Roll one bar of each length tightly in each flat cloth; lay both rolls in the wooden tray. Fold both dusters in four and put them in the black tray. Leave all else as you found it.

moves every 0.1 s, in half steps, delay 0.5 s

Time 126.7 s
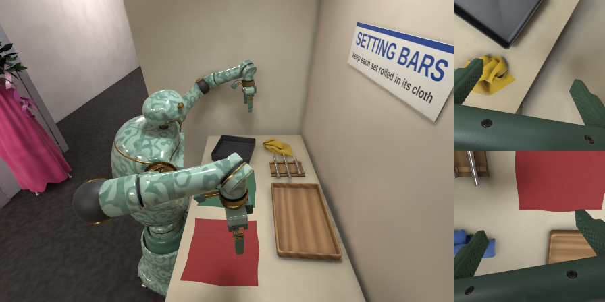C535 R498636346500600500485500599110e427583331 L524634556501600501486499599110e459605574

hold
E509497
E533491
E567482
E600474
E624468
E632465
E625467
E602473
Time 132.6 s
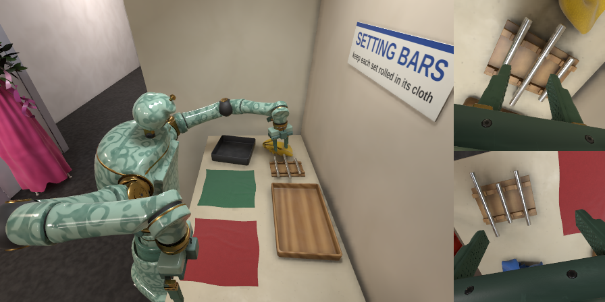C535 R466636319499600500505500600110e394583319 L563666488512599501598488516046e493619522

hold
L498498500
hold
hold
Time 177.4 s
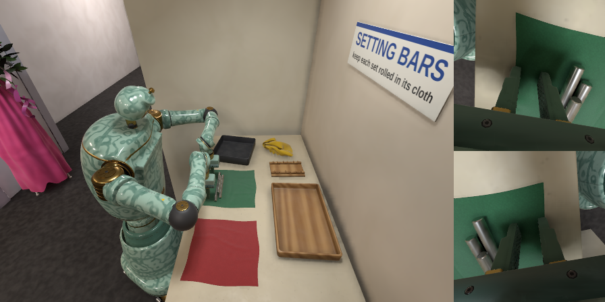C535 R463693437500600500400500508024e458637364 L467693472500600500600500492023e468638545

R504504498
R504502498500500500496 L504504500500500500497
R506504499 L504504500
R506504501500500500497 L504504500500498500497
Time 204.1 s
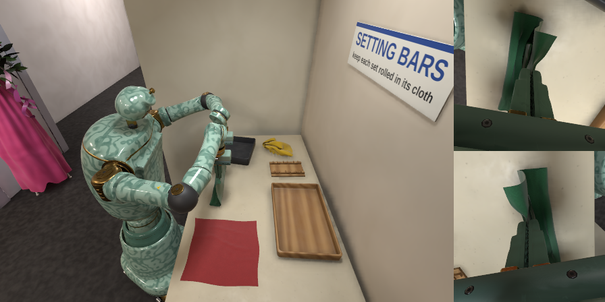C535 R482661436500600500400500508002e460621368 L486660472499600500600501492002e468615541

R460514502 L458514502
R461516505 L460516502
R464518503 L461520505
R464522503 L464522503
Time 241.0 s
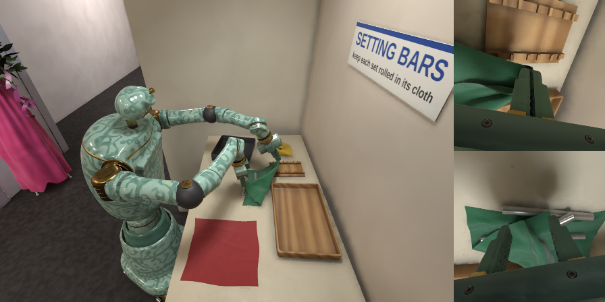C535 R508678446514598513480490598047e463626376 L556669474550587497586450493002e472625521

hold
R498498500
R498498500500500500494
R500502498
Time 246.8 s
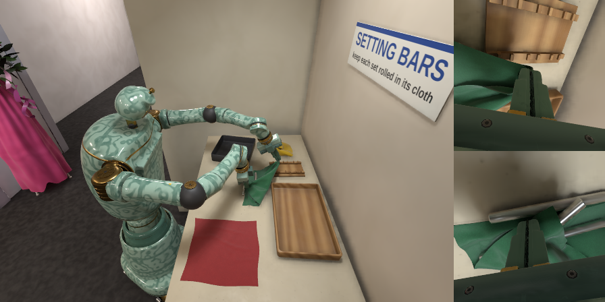C535 R513688448518598513506486599002e464630379 L556670474550587497586450493002e472625521

R512470479500512498500 L504504500500500498500
R514474475500514498500 L504504500
R516476473498514496500 L502504502498500498500
R516476473498514496500 L502504500498500496500
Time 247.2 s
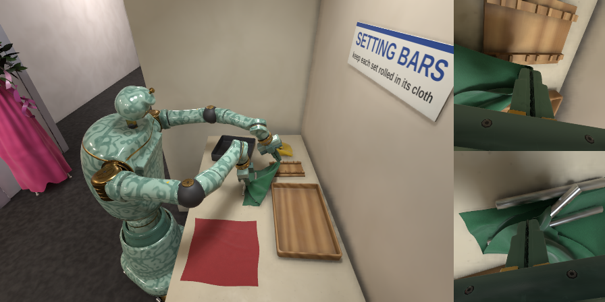C535 R514680445518598512509486599002e463626378 L557671475551586498586449493002e472626521

R516478473498514496500 L502504502
R519480472499514494500 L502504502
R523484472499516494500 L504504500500500498500
R525488472499518494500 L504504500
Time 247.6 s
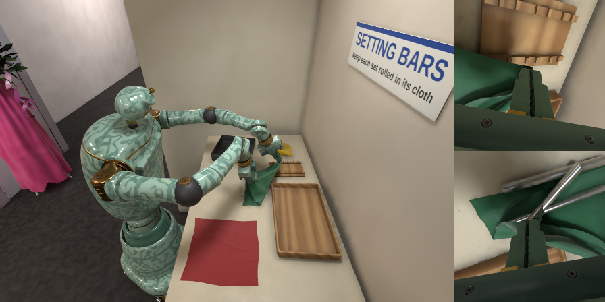C535 R517675440521597511517486597002e463622376 L558672475552585497585448493002e473627521

R528492474499516492500 L502506502500500496500
R530496475499516488500 L502506502
R530500477499518488500 L504504502
R530502477499518488500 L506504503500498498500
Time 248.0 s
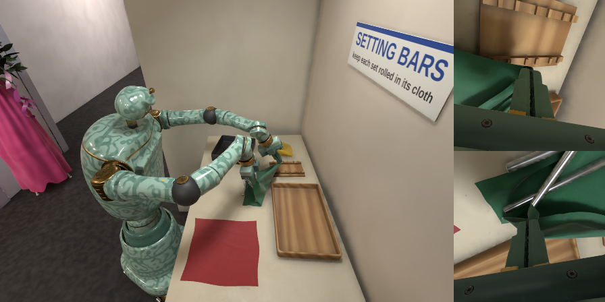C535 R522670434526596507528485595002e461619374 L559673475554584497584446493002e473629521

R532502477499518488500 L504504504500498496500
R532502475499518488500 L504504504
R532506477499516488500 L505504507
R530510479501516488500 L505506507
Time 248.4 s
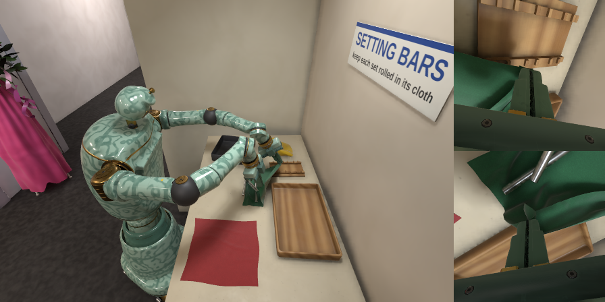C535 R528669429532595504537484591002e461619373 L559675475555584497583445493002e473629522

R530516481503516490500 L505506507502498496500
R530518481503516490500 L505506509
R530520483503514488500 L505506509502498496500
R530520485505514488500 L505506509
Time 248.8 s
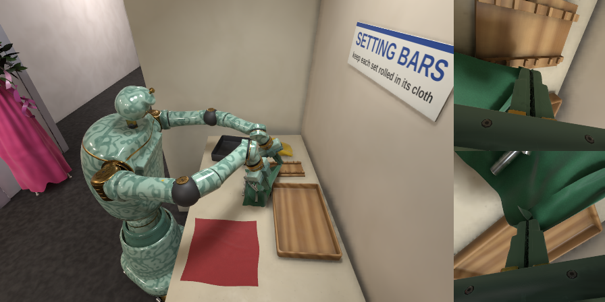C535 R535670425540592500547480586002e461620373 L560676474556583496583444493002e473630522

R530522485505514488500 L505506509500498496500
R528520484503514490500 L505506510
R517512487501508492500
L503500510
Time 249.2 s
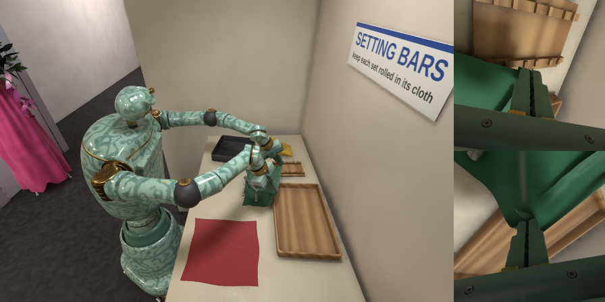C535 R542674423546589498554474580002e462623374 L561677474557582496582443493002e473631521

hold
hold
R504502496498504498500 L505502510504496498500
R510504501498506496500 L507504509504496496500
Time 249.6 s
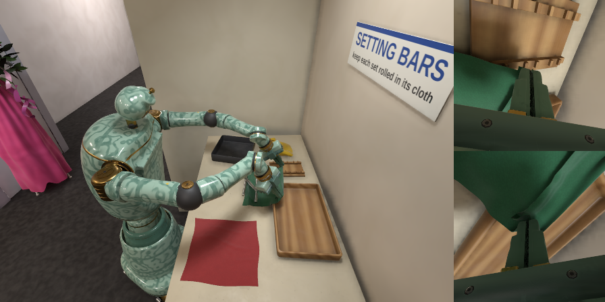C535 R548678421552585498558467574002e463627376 L561678474558581495581441493002e473633522

R514506501497506494500 L507504507504496496500
R516506501497504494500 L507504507504498496500
R518504500497504492500 L506504505502498496500
R518504498499502492500 L504504504501498494500
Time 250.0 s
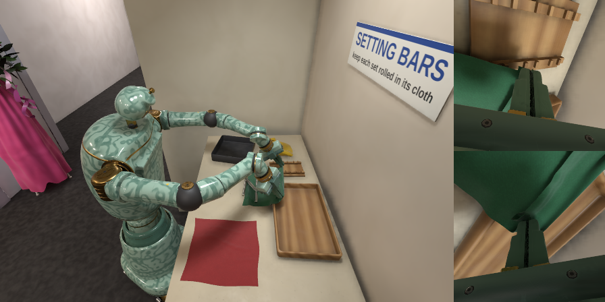C535 R548678421553585498557466574002e463627375 L562678474558581495581441493002e473633522

R518504496499502490500 L504504504501498494500
R518506496499500490500 L504504504
R519506494497500490500 L504504502500498496500
R519504494497502492500 L504502502501500494500
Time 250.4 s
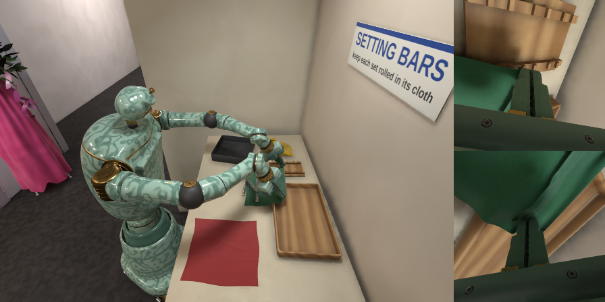C535 R552680422557582496558464573002e464629379 L563680475560580498579440493002e473633520

R510500497499502494500
hold
R500500496
hold
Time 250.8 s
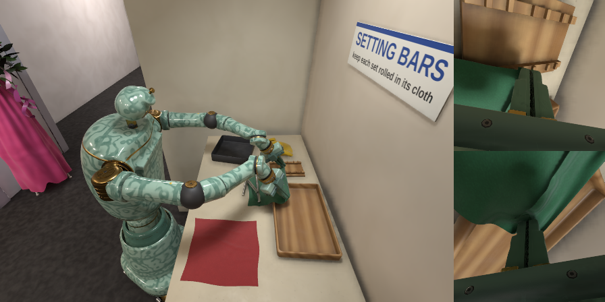C535 R556681422562578496555460573002e464631380 L564681474563578498577437494002e472635520

R500500496
hold
hold
R498498500500500500500
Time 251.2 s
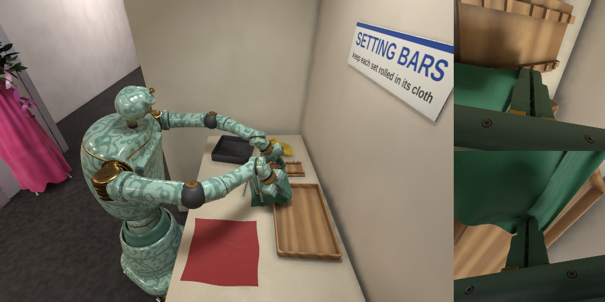C535 R557681422564577495554459573002e464631381 L564681475564577497576436493002e472635521

hold
hold
hold
R500500498500502500508 L500498502500498500510
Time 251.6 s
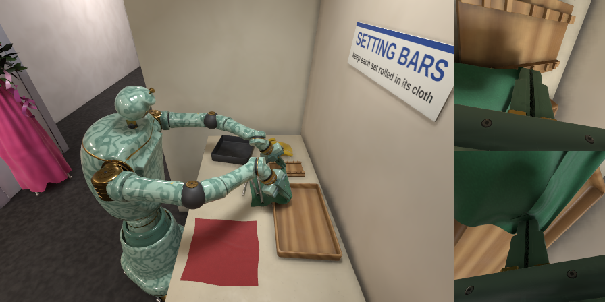C535 R557682422564577495554459573002e464632381 L564681475564577497576436493002e472635521

L500498502500498500508
R498500500500500500511 L498498500500500500508
hold
L498498500
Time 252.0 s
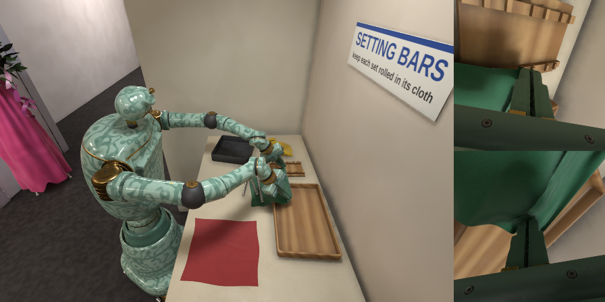C535 R557681423564577496554459574002e464632381 L564681475564577498576436493002e472635521

hold
R500498502500500500510 L498500500500500500510
hold
hold
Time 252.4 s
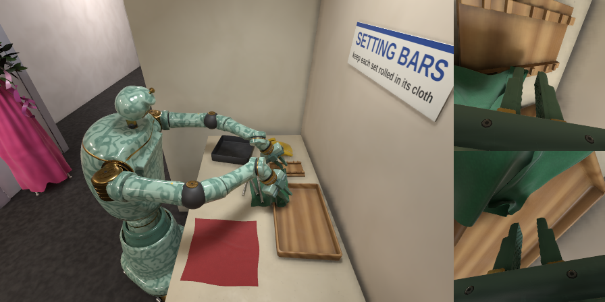C535 R557682422564577495555459573020e464632381 L564681475564577498576436494020e472635521

hold
R506492499500500496500 L504492498500500496500
R512486497499500492500 L510486497499500494500
R516482497499500492500 L512484497499500492500
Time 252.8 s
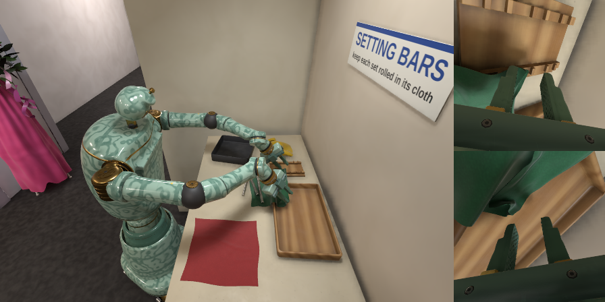C535 R557682422564577495555459573030e464632381 L564681475564577498576436494030e472635521

R516482499499498492500 L510484497499500492500
R518480502501498490500 L510484497499500492500
R516482501501498492500 L510484497499500492500
R510488501501500494500 L506488499
L502494500
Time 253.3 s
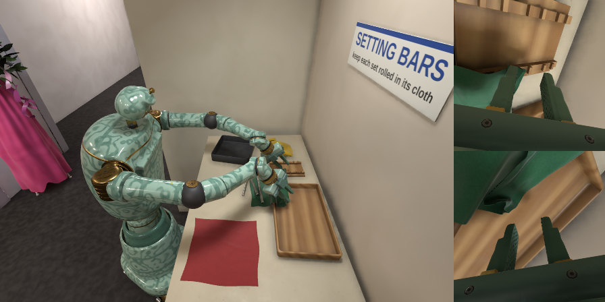C535 R559680422566575495553458573030e465631382 L566680475566575498575434494030e472635521

hold
hold
R488494495493490509500 L492496499499500506500
R481488490486480517500 L484492499501500510500
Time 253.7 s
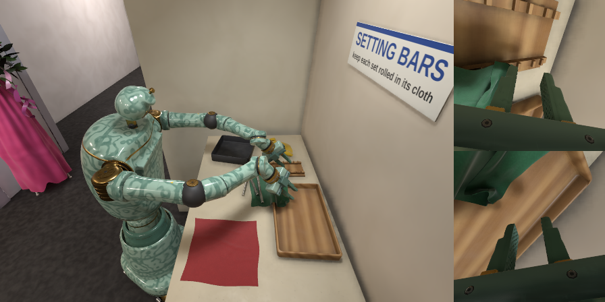C535 R563677422570571496550455574030e465631383 L568677474570571497571430494030e472635520

R477482488484474521500 L480490496501500512500
R477484488486474521500 L480492496501500514500
R477486488486476521500 L482492498501500514500
R475486488484476523500 L482490498501500514503
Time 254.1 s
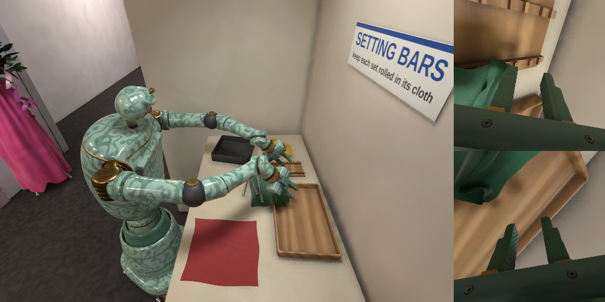C535 R563676422571571496550454574030e465631383 L568676474570571497571430494030e472634520

R475486490484474523500 L482490498501500512500
R475488490484474521500 L480492498501500512500
R473492488484474519500 L480492496501500514500
R473492488486474517500 L480492496501500514500
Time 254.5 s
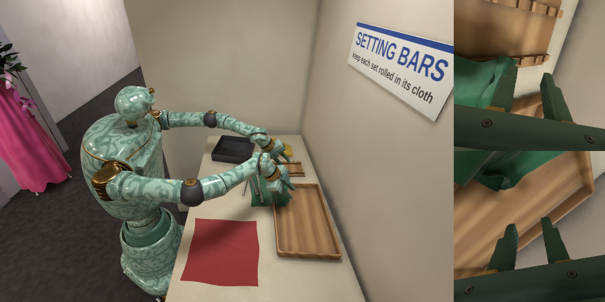C535 R559674420561579499542469585030e464628381 L565675473564577497576436494030e473632519

R475494490489472513500 L480492496501500514500
R477496492491468509500 L480494498501500514500
R477498492493466507500 L480496496501500512500
R475500492493466507497e492496475 L480496494501502512500
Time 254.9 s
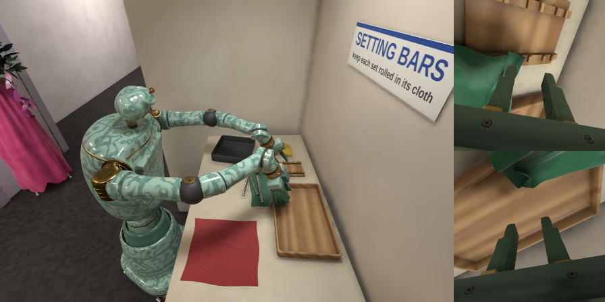C535 R554671417549587499528485595030e464626381 L562674473557582498582443494033e473629518

R472502493493466507497 L474496494501502512500
R472502493493466507500 L468496493501502512500
R472502493493466507500 L463502491501502512500
R473502492491466507500 L463506487501504512500
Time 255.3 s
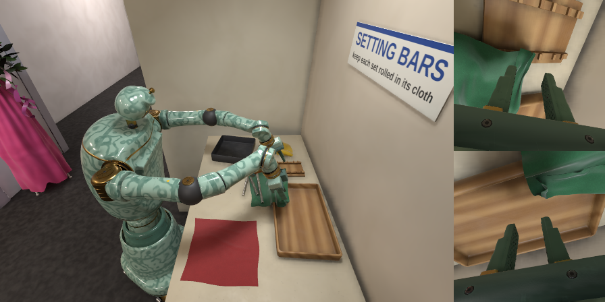C535 R549670415540592501505497600030e463625377 L557672472547588498588453494033e472627515

R473504492493466509500 L463508487501504512500
R473504492493466509500 L463508487501504512500
R472504493493466507500 L461508486501504510500
R472502493493466507500 L461508486503504510500
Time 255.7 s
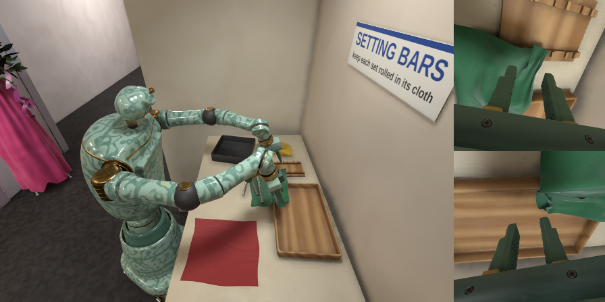C535 R543671413534594506480501598027e462625372 L552672471539592498592461492033e472625515

R473502492493466507500 L463508487503502512500
R473502492493466507500 L463508487501502512500
R471504489491464507500 L463510487501504510500
R471502491493466507500 L463508487501504510500
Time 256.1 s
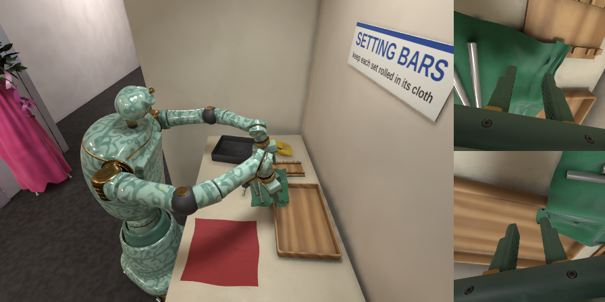C535 R538672411528596508459505591027e461626370 L545674468532595498594468490033e472625516

R473502492493466507500 L463508487501504512500
R473502492493466507500 L463508487501504512500
R473504492493466507500 L463510487501504512500
R473504492491466507497 L463508487501502512500
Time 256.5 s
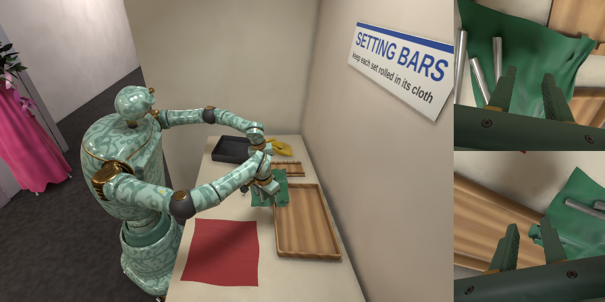C535 R532673409520598509435507575027e459627366 L537676465524597499596476487033e472625517

R473502492491466507500 L463508487501504510500
R473502490493466507500 L463508487501504510500
R471502489493466507500 L463508487501504510500
R473502490493466507500 L461508486501504512500
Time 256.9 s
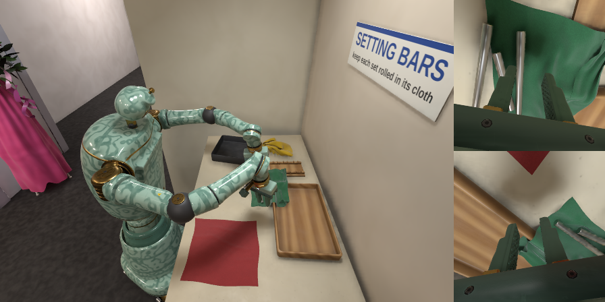C535 R527673407514599508419507558027e458628364 L530678462517599499597483484033e472625517

R473502490493464507500 L461510486503502512500
R475502492493468507500 L465508489501502510500
R482500494495480506500 L479504492501502506500
hold
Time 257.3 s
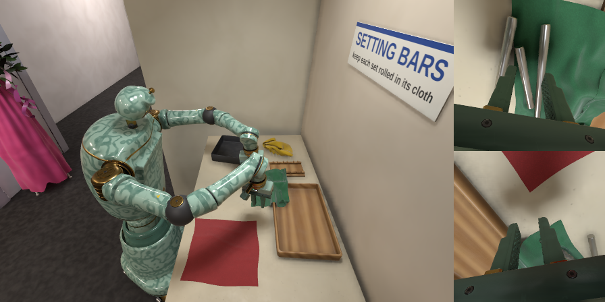C535 R522674405507600505407505536024e457629362 L523680459509600499598491482033e472626516

hold
R500500500
L498500500500500500495
L498512498
